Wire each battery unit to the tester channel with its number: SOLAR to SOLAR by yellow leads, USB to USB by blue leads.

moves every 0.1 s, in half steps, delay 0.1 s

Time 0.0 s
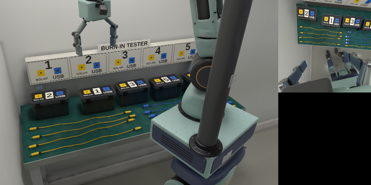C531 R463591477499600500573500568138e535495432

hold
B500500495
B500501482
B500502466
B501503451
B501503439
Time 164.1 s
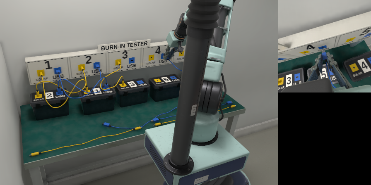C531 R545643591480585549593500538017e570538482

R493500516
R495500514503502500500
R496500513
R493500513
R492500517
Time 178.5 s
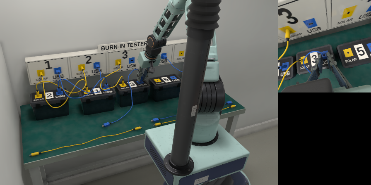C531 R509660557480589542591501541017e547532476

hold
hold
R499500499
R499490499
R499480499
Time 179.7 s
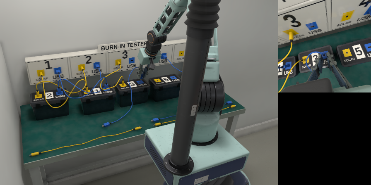C531 R509656557480589541591502540017e549530474

R499512499504500501500
R500514497504498501500
R501514499
R500514500500500500500
R500514500
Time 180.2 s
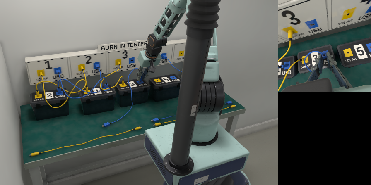C531 R509659557479588543591502541017e548531475

R500512500
R501516499
R501522501
R501528501
R501536501
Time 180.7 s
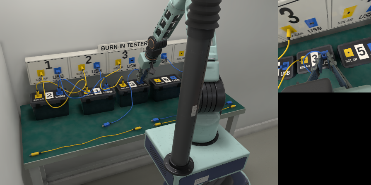C531 R508660557479587544591501541017e547532476

R501542501
hold
hold
R501530501
R501518501
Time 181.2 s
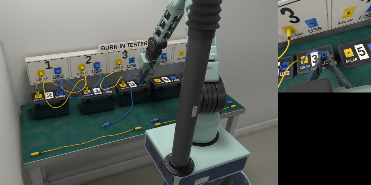C531 R508660557479586546591501541017e546532476

R503512500
R501508499
hold
hold
R501498499
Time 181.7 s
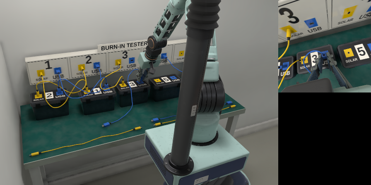C531 R508660557479588544591501541017e547532476

R501488499
R501480501
R500480500
R500488500
R500496500
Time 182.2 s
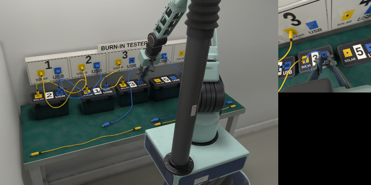C531 R508657557479588543591501541017e549530474

hold
hold
R511480474
R522462446
R534466413
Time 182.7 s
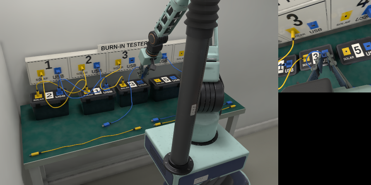C531 R509655555479588543591501541017e550529472

R541488397497498497500
R539504399488492489500
R532510412478482476500e506488465
R519512440468472464500e497502503
R511508466462466455500e488516541
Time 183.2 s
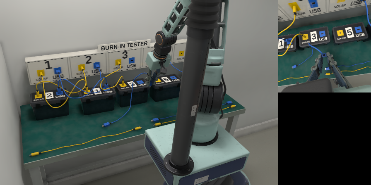C531 R520652529487594533587495549017e554520454

R505506480461462451500
R503506483462460453500
R501508482462458455500
R501508482465454455500
R500510480468452455500
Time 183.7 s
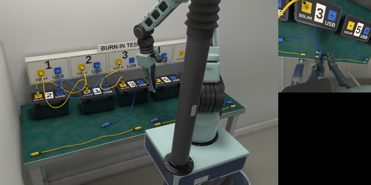C531 R521653523519598503562485577017e549527469

R498512479471452458500
R498518479474450458500
R497522477479448458500
R495528479487446459500
R495534482489444456500
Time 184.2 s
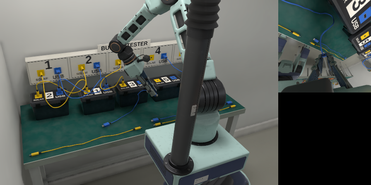C531 R520658517561579500509493599017e533540483

R497544483495446456500e414564520
R498560484499450458500
R500588492502466472500
R501612501501484487500
R499604527
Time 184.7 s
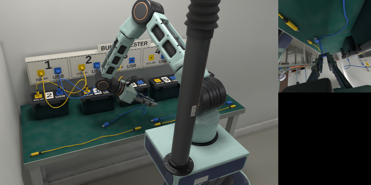C531 R520676514579554528467500594017e510559488

R494574547
R494544550e502544524
R495524540500500503510e506526517
R496510521e503512508
hold
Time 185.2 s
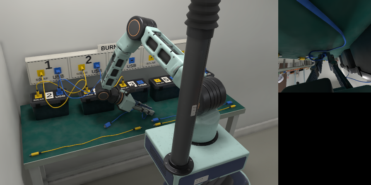C531 R518691524579554527467500595025e505576495

R500498500500498500500
R500498500
R494496497
R487492496500498500500
R481486493
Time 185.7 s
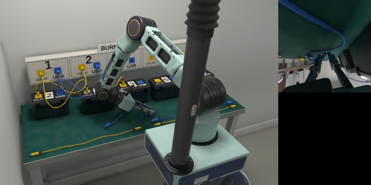C531 R518690524579554528466500594027e504576495

R479484493500498500500
R481486493
R487492496
R493496499
hold
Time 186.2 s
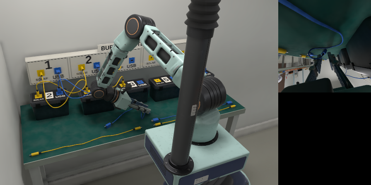C531 R513687523579554529465500594027e503574493

hold
hold
R501492499490488519500
R503486497478476537500
R507482498474472547500
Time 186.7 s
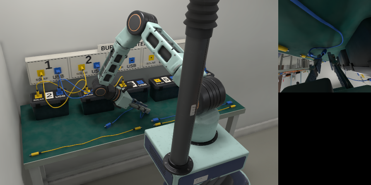C531 R513686523572562531459502591027e505570493

R504488501473472546500e614408494
R503488500473472546500e621420489
R503486500474474544500
R499486499479480536500
R493488499485488524500
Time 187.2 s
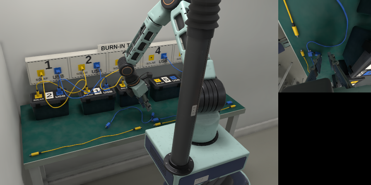C531 R514682522532591525436501577027e535546490

R493494499493494510500
hold
hold
hold
R517510494492482506500
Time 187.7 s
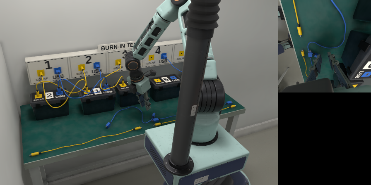C531 R513681522524594522433500574027e543542488

R531518488482462510500
R539518488478452515500
R535518489476448516500
R532524490475448515500
R530528492476452513500
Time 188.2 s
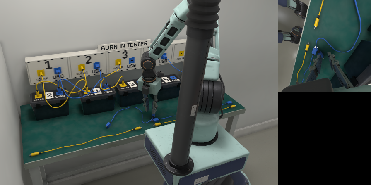C531 R521685519508599511410502544027e558543490

R518530495486468509500
R508526497496488504473e524528518
R501516499e509516511
R501506501500500500500e500506503
hold
